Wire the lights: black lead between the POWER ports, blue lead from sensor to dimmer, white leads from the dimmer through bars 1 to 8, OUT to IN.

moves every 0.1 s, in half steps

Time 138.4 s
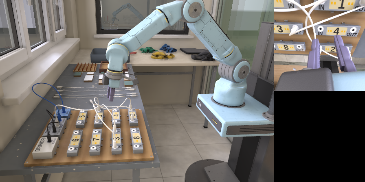C522 R473593460488599496461499592025e547504483

R473502573519448465500
R474502576523448466500
R473502575527448468500
R472502577530448471500
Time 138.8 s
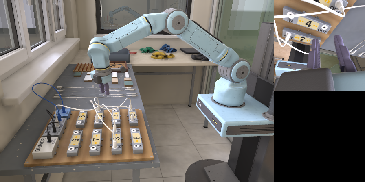C522 R466593476512598513429499570025e535518488

R469506578532448475500
R469510578535448478500
R467516577536448481500
R465520578539446484500
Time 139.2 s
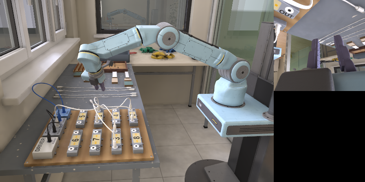C522 R459595494517588544407499537025e528532486

R462522580540448488500
R461522577540448493500
R459522576542446498500
R460524570540448502500
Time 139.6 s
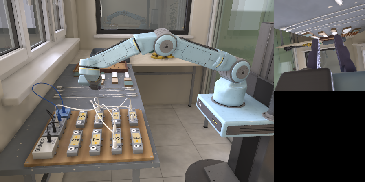C522 R451600511499570572400500499025e527537484

R462530564535454504500
R472544547526464506500
R485560526516478504500
R493558510506488502500
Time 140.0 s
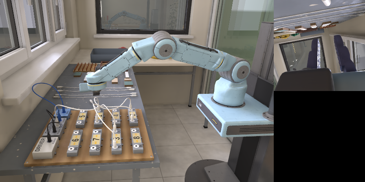C522 R444609521477553581404500473025e526541483

R498546504
R500526500
R501512498500500500500
hold
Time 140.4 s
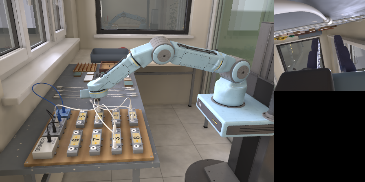C522 R444616522475553581404500471025e525545482

hold
R498502499
R497510501
R495522502
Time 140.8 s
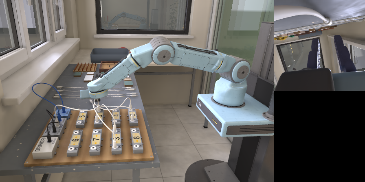C522 R444617522475553581404500471025e524545482

R492528503
R492532503
R492524503
R495518502500500500474
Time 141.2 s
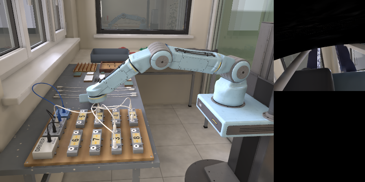C522 R442623523475553581404500471025e523551483

R493508501
R492504499
R493502497
R493502497
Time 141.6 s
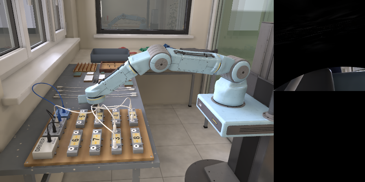C522 R441623523475553581404500471011e522554484

hold
hold
hold
R498488499
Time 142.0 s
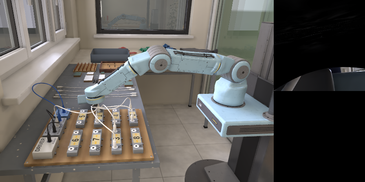C522 R440623522475553581404500471010e522555484

R499472497
R505446493496500500500
R510426487488500497500
R519410471475502492500
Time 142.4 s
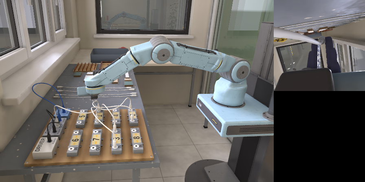C522 R441610520476558578404500471010e524544484

R530410454462504488500
R537410438452504486500
R544412427445504486500
R547432424442502484500
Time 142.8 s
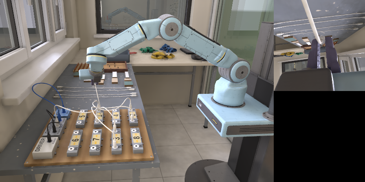C522 R450591506485584551404499473010e532522491

R548456423438502482500
R547480420436504482500
R548496416436504482500
R549506414436504482500
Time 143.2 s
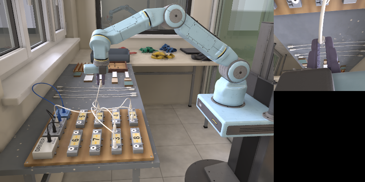C522 R461588488498600508403500475010e537512502

R551510415435504484500
R551514415437502484500
R553520411439502485500
R549534414448504489500
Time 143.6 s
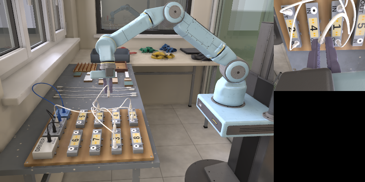C522 R472591469508593464403499476010e537510514

R545548424459506494500
R533562447474504495500
R519570471486502496500
R508560486
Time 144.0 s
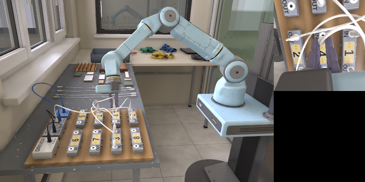C522 R478604459510585449402499479010e534516519

R502540496
R500520500499500502500
hold
hold
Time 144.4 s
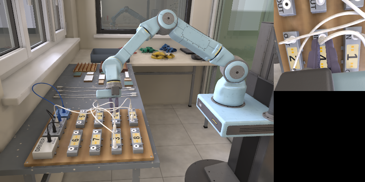C522 R478608459509585448402498479010e532519520

hold
hold
R501508503
R501518503501498498500
R499524502
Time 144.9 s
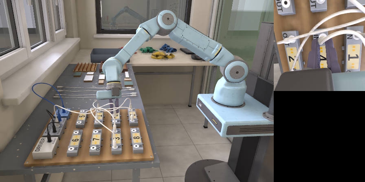C522 R478610460510585449402499478010e531520520

R500524500
R500524500
R500524500
R500524500
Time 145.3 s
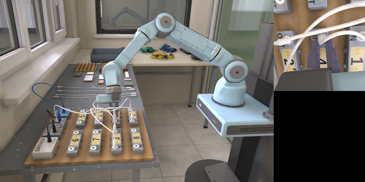C522 R478614460511585448403499478010e530523520

R500526500
R500522500
hold
R500514500
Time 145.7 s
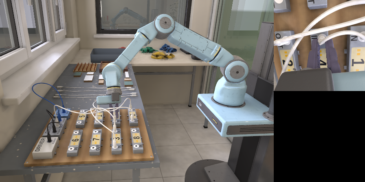C522 R478615460510585448402498478010e529524521

R500506500
R500504500
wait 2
R500502500
hold
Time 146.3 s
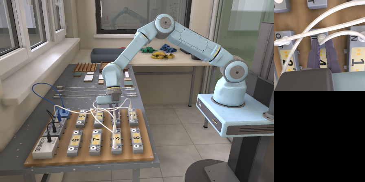C522 R478615460511585448403499478010e529524520

hold
R502500501500500500510
R504500502
R504496502
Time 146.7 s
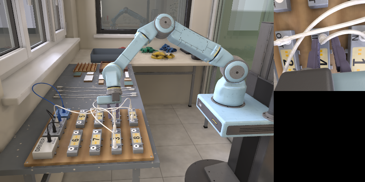C522 R479615460511585448403499478020e530524521

R503484503
R501468509
R499442513
R499420519503500499512
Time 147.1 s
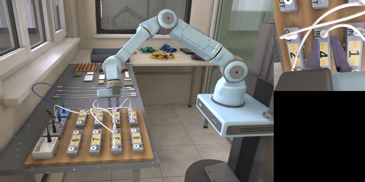C522 R479606462511585449402499478021e532519522

R499418532511506500500
R501434550519514501500
R504460578532522502500
R504484604542532503500
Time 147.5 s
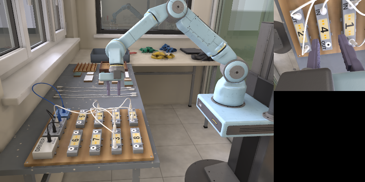C522 R479593476503593464400500491032e542506520

R506498615548536501500
R509502623549538497500
R511504624550538495500
R511502622551538491500
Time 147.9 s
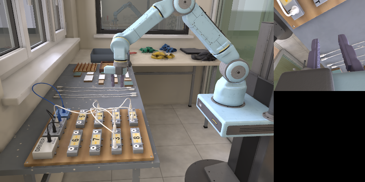C522 R481593503500600499402500520032e548498514

R513502623551540487500
R513502623548540483500
R513508623548538479500
R516512622546538474500
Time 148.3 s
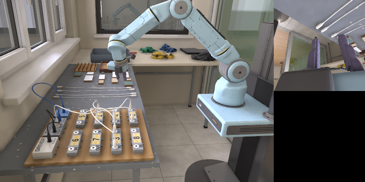C522 R484594529518593531413501549032e545502508

R517522620545540471500
R517528620543540470500
R518532616538538466500
R519532614535538463500
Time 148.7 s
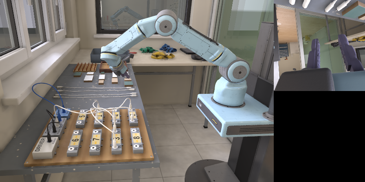C522 R488599555550573546431501573032e532519509

R517536603530534465500
R514544584524528469500
R511554557516520478500
R505562528509510489500
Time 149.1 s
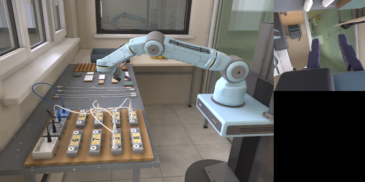C522 R491609571572554545447500585032e521544518

R502550510
R500536504501500498500
R500518500
R500506500
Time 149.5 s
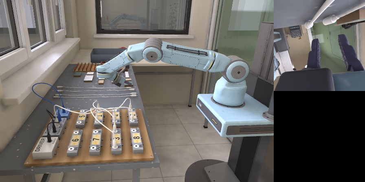C522 R491616572573552545447500585032e520552520

hold
R500500500
R500502500
R499510502
R500520504499502502500
